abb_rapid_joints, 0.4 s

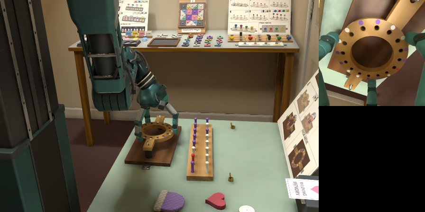R joints -99 14 83 -41 -101 -89, 95 379 59, 1 0 -100, -100 -1 -1, 117, tips 0 -67 154, 58 34 152, -58 33 153. Torso joints 778. Base. Camera 336 -643 595, -19 90 -40, 98 19 -5
MoveAbsJ [-98.8,14.4,83.0,-40.9,-100.9,-88.5], vmax, fine, tool0;
g_MoveTo 117.1;
Set_thumb [0.0,-66.7,153.5];
Set_index [58.0,33.5,152.5];
Set_middle [-57.9,33.4,152.6];
Set_torso [777.9];
Set_base [0.0,0.0,0.0];

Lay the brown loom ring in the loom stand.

MoveAbsJ [-98.8,14.2,83.0,-40.9,-100.6,-88.4], vmax, fine, tool0;
g_MoveTo 147.1;
Set_thumb [0.0,-81.1,152.7];
Set_index [72.4,41.7,153.1];
Set_middle [-70.0,40.0,152.8];
